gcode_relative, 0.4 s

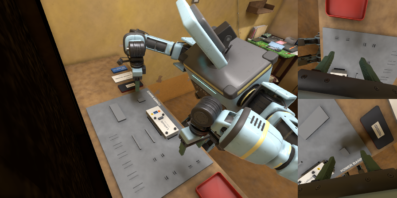R 440 -221 936, -1 0 -100, -39 -92 0, 70. L 432 219 936, -1 -1 -100, 100 -9 -1, 70. Base. Camera 754 408 1483, -39 -62 -68, -87 49 5

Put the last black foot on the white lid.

M2
